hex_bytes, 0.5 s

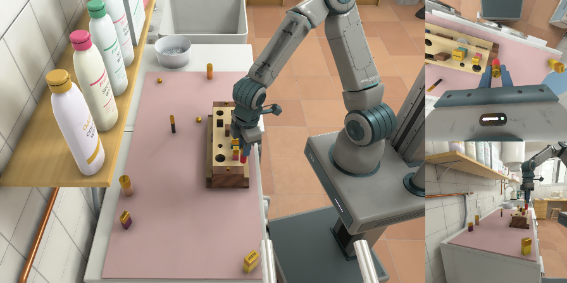R 90 824 700, 0 100 0, 35 0 -94, 20. Base. Camera 1038, -1 75 66, 100 1 0

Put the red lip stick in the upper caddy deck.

9652856FF7EF811B68E47800800800
